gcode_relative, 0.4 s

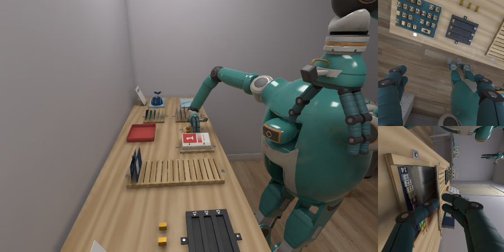R 297 -450 73, 27 94 -21, 4 20 98, 4, tips 0 -12 145, 12 9 146, -12 9 147. L 328 292 407, 0 0 -100, 0 -100 0, 126, tips 0 75 145, 12 -74 147, -12 -74 147. Base. Camera 707 560 580, -31 -86 -40, -94 34 0

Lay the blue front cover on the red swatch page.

T1 G91 G1 X19.6 Y-2.0 Z36.1 A-10.6 B-4.5 C11.0 S6.0
T1 M100 (thumb) 0.0 2.4 -0.1
T1 M100 (index) 0.0 -0.3 0.0
T1 M100 (middle) 0.0 0.7 -0.1
